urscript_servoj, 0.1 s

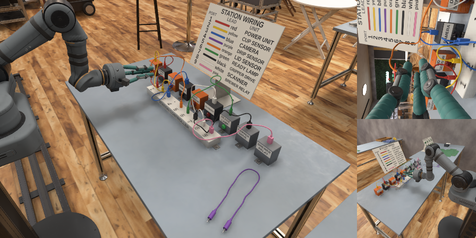R joints -77 89 53 133 135 103 8, 643 104 172, 99 2 -17, -10 -75 -65, 16. Torso joints 754. Base. Camera 180 -791 694, 45 65 -62, 82 -57 0
servoj([-1.3522, 1.5605, 0.9190, 2.3150, 2.3594, 1.7961, 0.1400])
rq_move(224)
set_torso([0.754])
set_base([0.000, 0.000, 0.0000])

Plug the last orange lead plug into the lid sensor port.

servoj([-1.2563, 1.3183, 1.0115, 2.1280, 2.5571, 1.7149, 0.2109])
rq_move(255)
set_base([0.000, 0.000, -0.0001])
